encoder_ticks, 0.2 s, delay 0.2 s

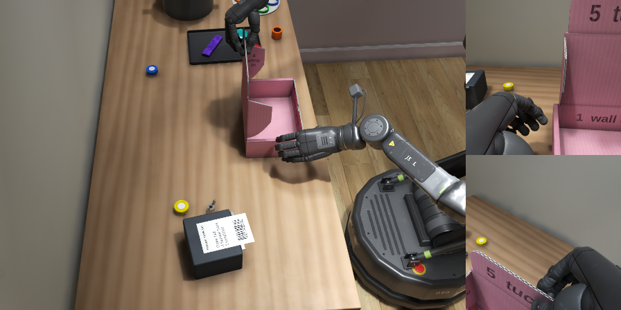R joints 92 15 -62 54 70 -71 35, 685 -45 1057, -7 34 -94, 99 13 -2, 0, tips 16 41 124, 21 54 125, 4 52 124, -12 49 121, -27 51 108. L joints 63 47 -76 110 14 -50 112, 573 108 887, 37 -56 -74, -92 -33 -20, 59, tips 19 -11 124, 21 -84 125, 4 -84 125, -13 -85 122, -27 -87 109. Torso joints 258. Base. Camera 783 905 1836, -5 -62 -78, -100 7 0
3097,2216,1348,2661,2843,1244,2441,0,16,41,124,21,54,125,4,52,124,-12,49,121,-27,51,108,2766,2577,1185,3296,2205,1478,3322,59,19,-11,124,21,-84,125,4,-84,125,-13,-85,122,-27,-87,109,258,0,0,2048

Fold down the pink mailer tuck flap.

3098,2218,1348,2665,2844,1241,2443,0,19,68,110,20,36,117,4,48,121,-11,45,120,-27,51,108,2761,2573,1183,3292,2193,1475,3324,62,8,-7,124,21,-84,125,4,-84,125,-13,-85,122,-28,-87,109,258,0,0,2048
